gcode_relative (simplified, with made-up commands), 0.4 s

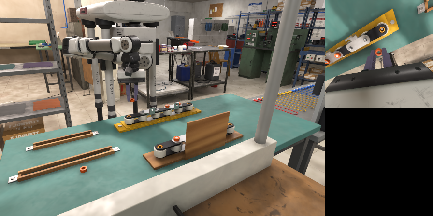R 517 -211 111, 0 -1 -100, -34 -94 1, 19. Base. Camera 1245 -577 399, -75 54 -38, 58 81 2

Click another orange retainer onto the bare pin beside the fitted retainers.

G91 G1 X38.9 Y69.6 Z-8.9 A0.0 B0.0 C0.0 S0.0
